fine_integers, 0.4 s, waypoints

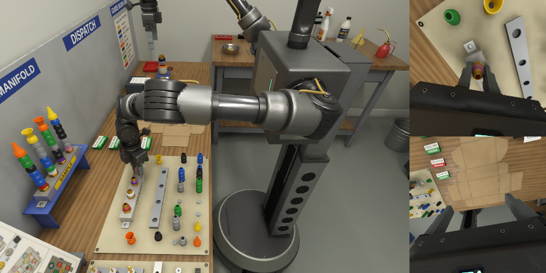R 557 -288 395, 0 0 -100, 0 -100 0, 110. L 603 136 47, 0 0 -100, -75 67 0, 24. Base. Camera 379 734 726, -4 -76 -65, -100 4 2
55656,-28779,39475,31411,-10,-22,11000,60304,13605,4701,-12833,28673,27,2361,0,0,0

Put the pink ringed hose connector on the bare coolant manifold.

55623,-28796,39487,31408,-9,-15,11000,60254,13529,4793,-12796,28694,22,3561,-6,0,1
